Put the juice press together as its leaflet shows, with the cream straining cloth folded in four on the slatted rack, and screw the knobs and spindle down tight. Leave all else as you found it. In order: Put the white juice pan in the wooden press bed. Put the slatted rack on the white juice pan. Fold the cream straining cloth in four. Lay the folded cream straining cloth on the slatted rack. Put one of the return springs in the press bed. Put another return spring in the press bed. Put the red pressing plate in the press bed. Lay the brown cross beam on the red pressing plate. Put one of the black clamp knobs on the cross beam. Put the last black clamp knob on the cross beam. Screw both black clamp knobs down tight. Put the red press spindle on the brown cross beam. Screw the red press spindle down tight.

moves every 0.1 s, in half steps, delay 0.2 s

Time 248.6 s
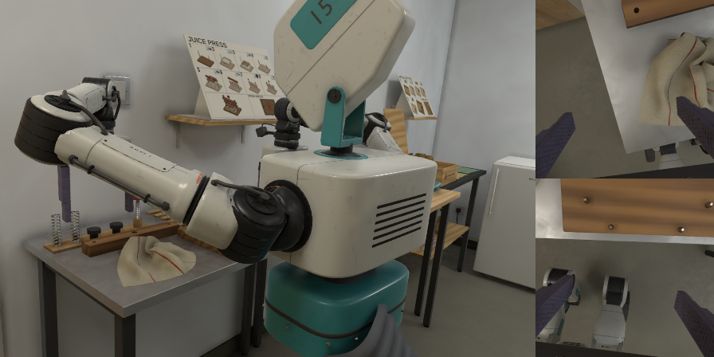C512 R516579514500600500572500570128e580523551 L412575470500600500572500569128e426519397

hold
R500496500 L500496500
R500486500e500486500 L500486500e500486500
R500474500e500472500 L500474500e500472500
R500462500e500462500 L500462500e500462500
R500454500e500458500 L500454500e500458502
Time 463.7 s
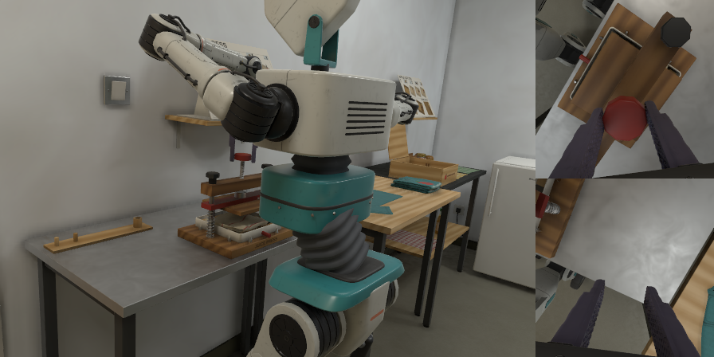C512 R544556602499600499537501593050e616508601 L487552549500600499402500517051e440477491

L502500500500606500500
L502500500500606500500
L502500500500606500500
L502500500498608498500e495518503
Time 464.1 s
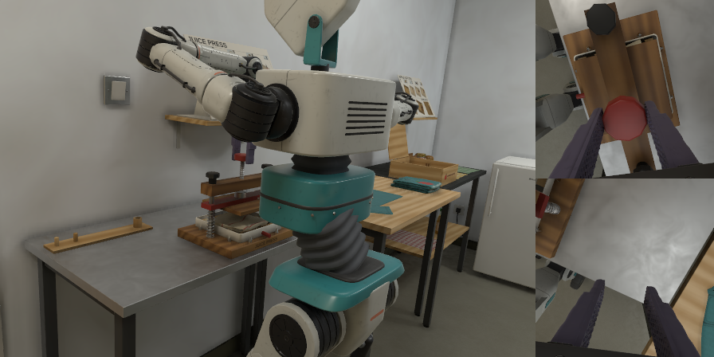C512 R543556602500600499537501593050e616508601 L487553549499600500438500578051e438482492

L502500500498608498500
L502500498498606500500
L502500498498606500500
L502500498496608499500
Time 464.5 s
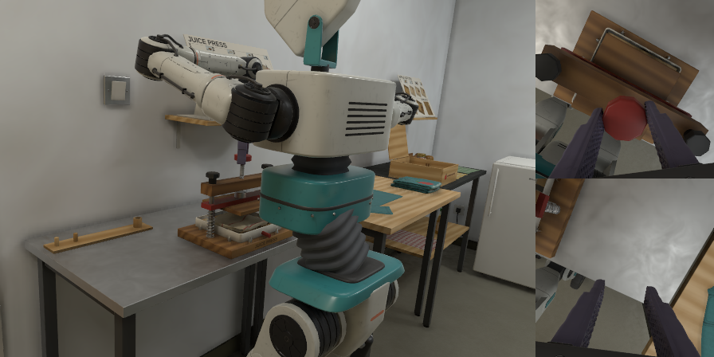C512 R543556602500600499537501593050e616508601 L486553549499600500525500597051e436488493

L502500498496608499500
L502500498496606499500
L502500498498606500514e501512506
L502500498498608502500
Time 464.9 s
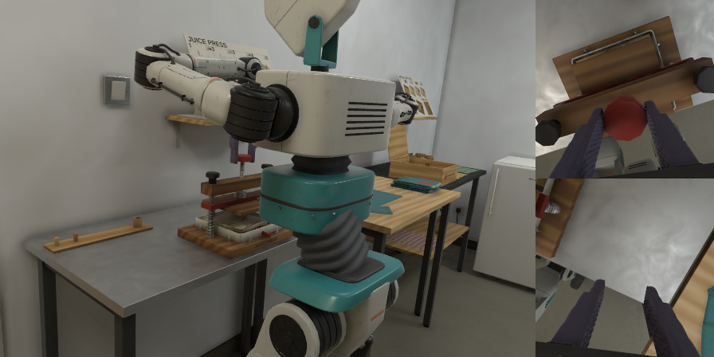C512 R543556602500600499537501593050e616508601 L487553549500600500588500547051e435493494

L500500498498592502500
L500500498498512502500
L500500500500430502500
L500500500500394500500
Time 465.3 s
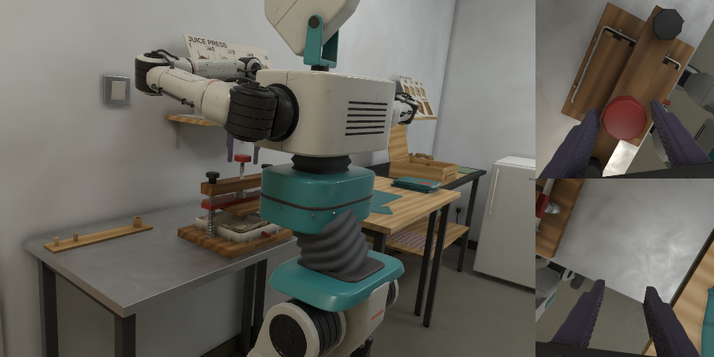C512 R544556602499600499537501593050e616508601 L487553549500600500600500491065e435495495

L500500500500386500500
L500500500500386502500e503476494
L500500500502388500500
L500500500502388500500
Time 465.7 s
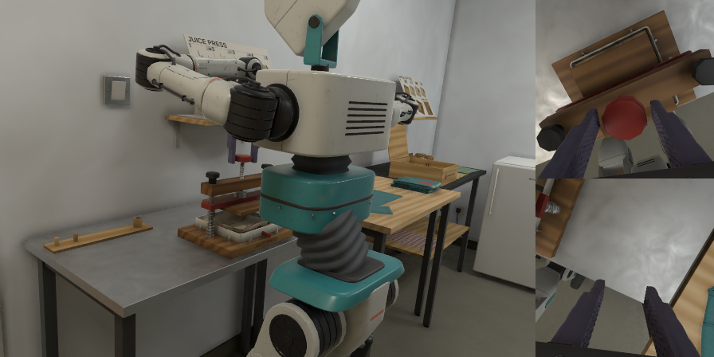C512 R544556602500600499537501593050e616508601 L487553549499600499576501565065e436493495

L500500500500388500500
L500500500500388500500
L500500500502388500500e505472493
L500500500502388500500
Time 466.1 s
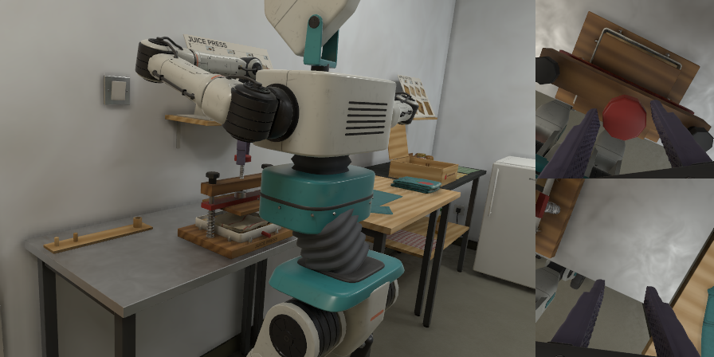C512 R544556602500600499537501593050e616508601 L487553549499600499489501599065e437487494

L500500498500388500500
L500500500500386500500
L500498502502386500500e511468492
L500500500502388500500
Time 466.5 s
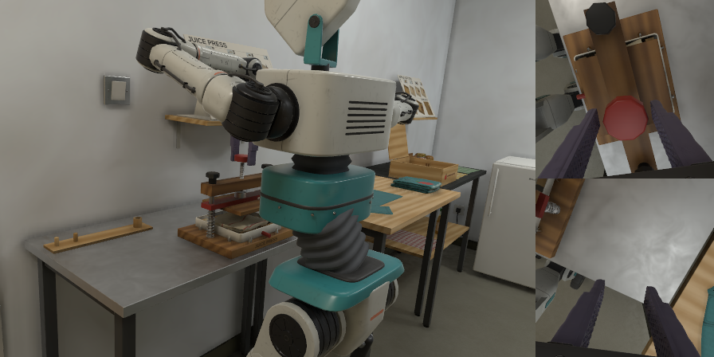C512 R544556602500600499537501593050e616508601 L487553549499600499423500564065e438482492

L500500498500388500500
L500500500500388500500
L500500500500388502500
L500500500500388502500
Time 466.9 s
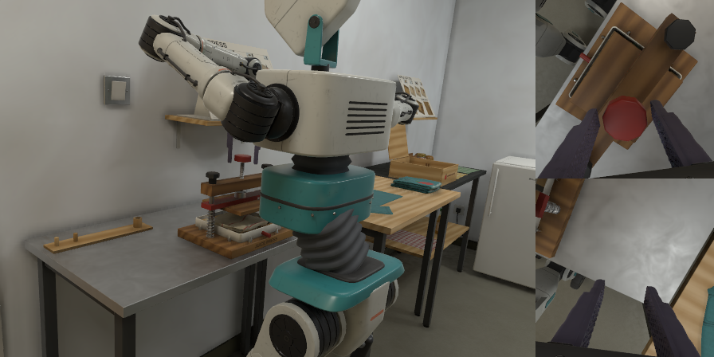C512 R544556602500600499537501593050e616508601 L487553549500600499402500482065e440476491

L500500500502388500500e523462491
L500498500502388500500
L500498500500388502500
L500500500500388502500
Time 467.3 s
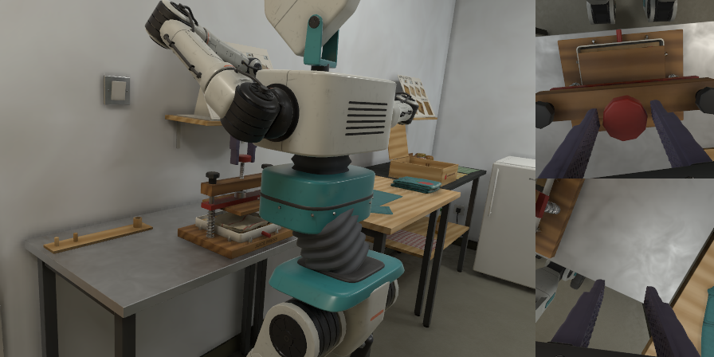C512 R544556602500600499537501593050e616508601 L487553549500600500450499413065e445469490

L500500500502388500460
L500500500502388500460
L500500500500404500460
L500500500500484500460
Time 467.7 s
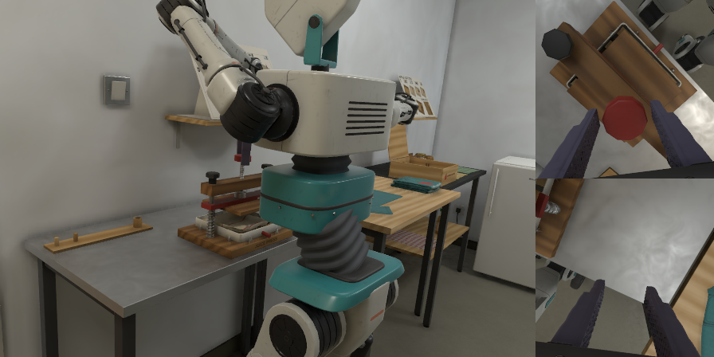C512 R544556602500600499537501593050e616508601 L487553549499600500534500406064e451461488

L500500498500570500490
L500502498498608500490
L500502500498614500490
L500502500498612500500
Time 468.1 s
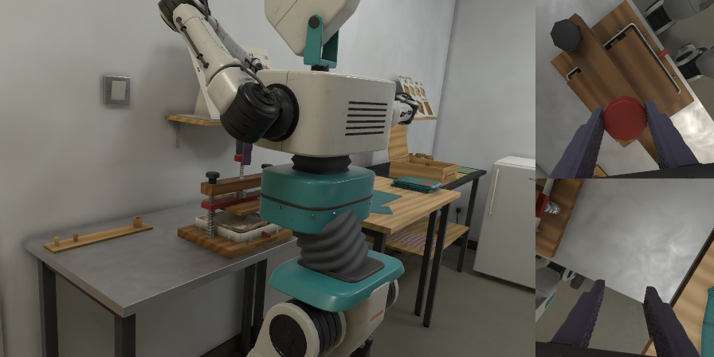C512 R543556602500600499537501593050e616508601 L487553549499600500516500401051e450462488

L500502500498612498500
L500502500496612499500
L500502500498612500500
L500502500498612500500e485528508
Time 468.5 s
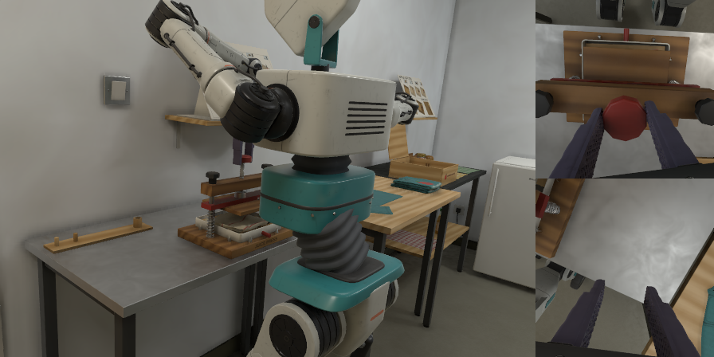C512 R543556602499600499537501593050e616508601 L487554549499600500435500424051e444470490

L500502500498614500500
L500502500498616500490
L500500500500476500460
L500500500502426500460
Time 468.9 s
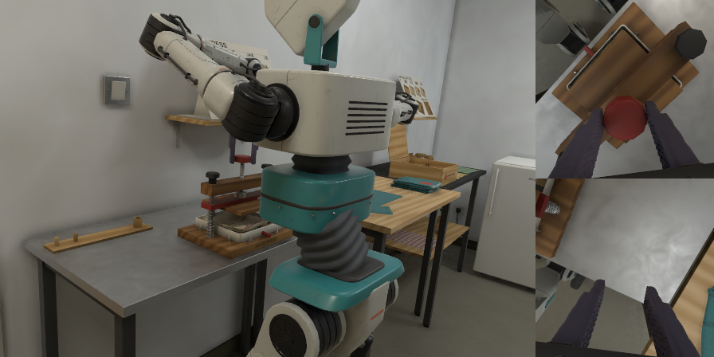C512 R544555602499600499537501593050e616508601 L487554549500600500401500488052e441475491

L500500500500464500460
L500500500500496500500
hold
L500500500500504500500
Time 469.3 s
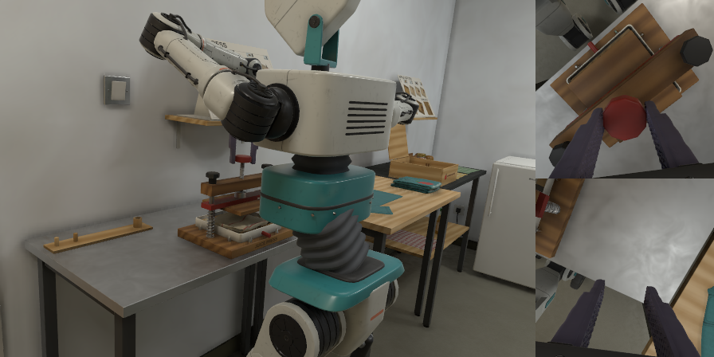C512 R544556602500600499537501593050e616508601 L487554549500600500406500467051e441475491

L500500500500516500500
L500500500500528500500
L500500500500534500500
L500500500500536500500
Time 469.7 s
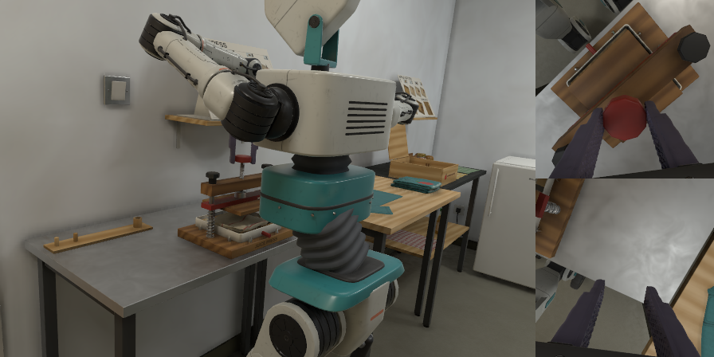C512 R544556602500600499537501593050e616508601 L487554549500600500403500475051e441475491

L500500500500536500500
L500500500500534500500
L500500500500534500500
L500500500500534500500
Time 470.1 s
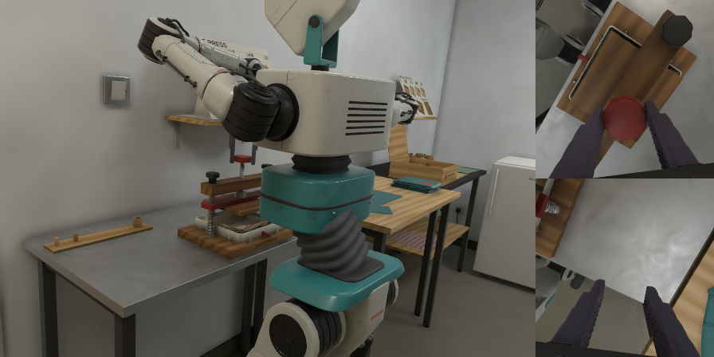C512 R544556602499600499537501593050e616508601 L487554549500600500400500500051e440477491

L500500500500522500500
L500500498500510500500
hold
hold
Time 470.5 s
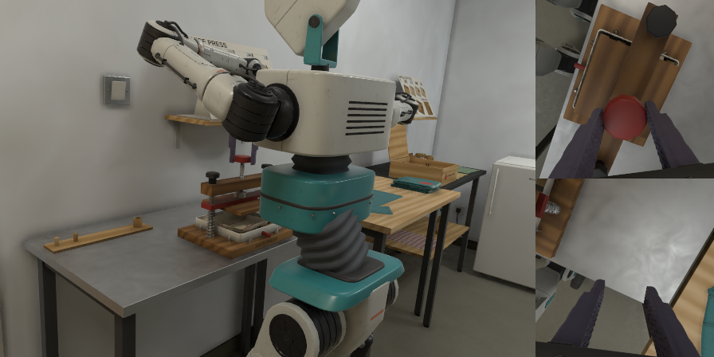C512 R544556602499600499537501593050e616508601 L487554549500600500401500517051e439479491

L500498498498504500520
hold
L500496500500502500500
L500490500
L500468500
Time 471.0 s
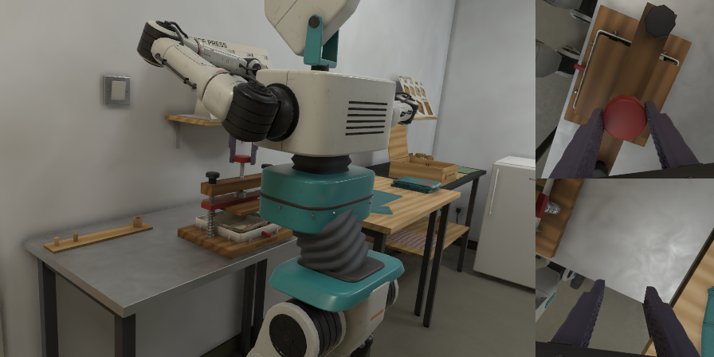C512 R544556602500600499537501593050e616508601 L487554549500600500402500518051e439479491

L497448493500502500515e504472484
L479452463
L461462432
L450476412
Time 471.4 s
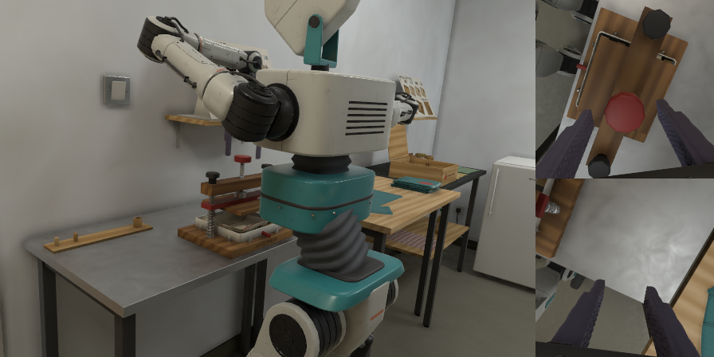C512 R544556602499600499537501593050e616508601 L486546547499600500402499519080e438474487

L447488405
L447498405
L445504405
L447510407e469520396
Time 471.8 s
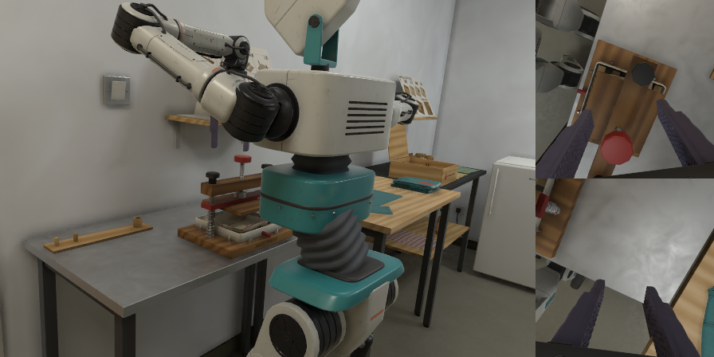C512 R544556602499600499537501593050e616508601 L475541528500600501402499519080e427475465

L452514414e478522400
L463516432
L476516454
L487510478
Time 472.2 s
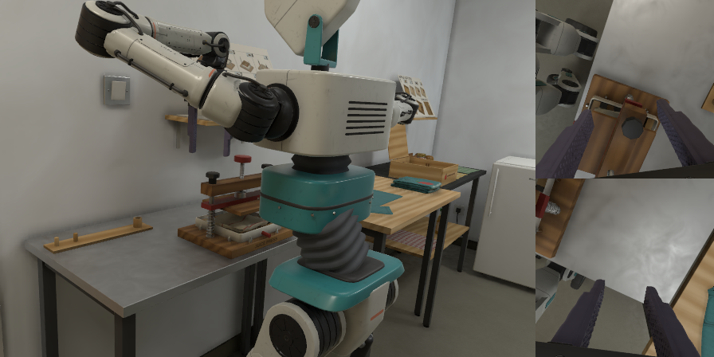C512 R544556602499600499537501593050e616508601 L465543508500600501402499519080e422480444

hold
hold
hold
hold
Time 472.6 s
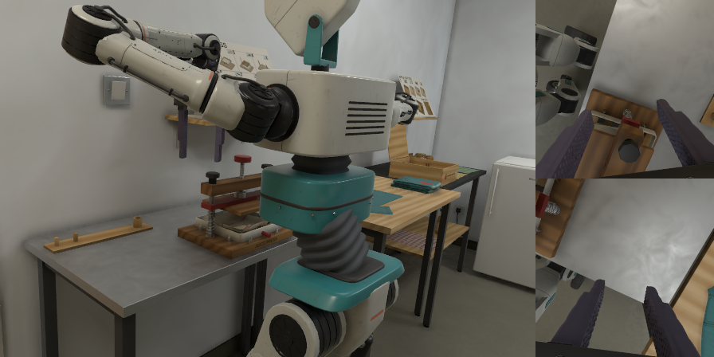C512 R544556602499600499537501593050e616508601 L462545504500600500402500519080e422481441

hold
hold
hold
hold
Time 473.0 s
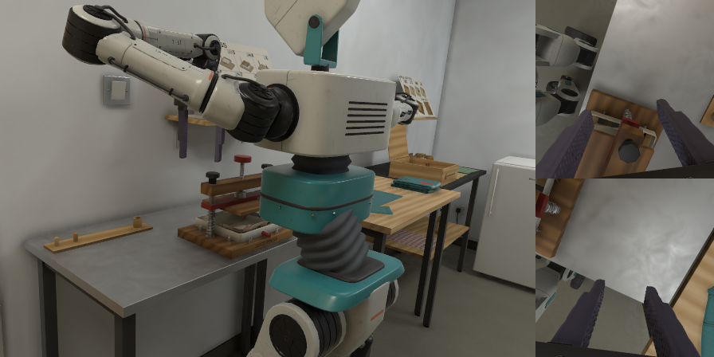C512 R544556602500600499537501593050e616508601 L462545504500600500402500519080e422481441

hold
hold
hold
hold
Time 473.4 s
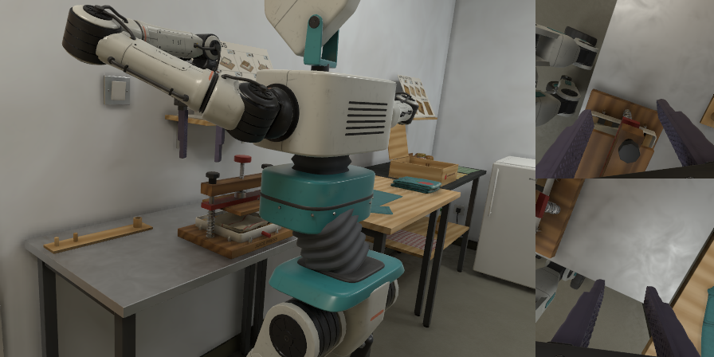C512 R544556602500600499537501593050e616508601 L462545504500600500402500519080e422481441

done
